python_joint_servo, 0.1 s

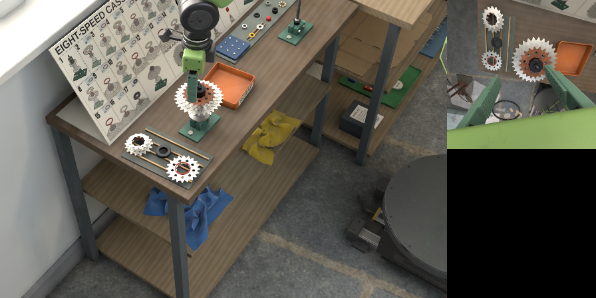R joints -1 40 103 -1 34 15, 866 9 197, 5 -1 -100, -23 -97 0, 88. Torso joints 661. Base. Camera 931 1212 1427, -7 -63 -78, -99 10 1
arm.servo_j([-0.013, 0.702, 1.794, -0.013, 0.598, 0.258])
arm.gripper.move(0.088)
torso.move(0.661)
base.move(0.000, 0.000, 0.000)

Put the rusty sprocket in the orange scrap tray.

arm.servo_j([0.021, 0.714, 1.825, -0.015, 0.558, 0.188])
arm.gripper.move(0.089)
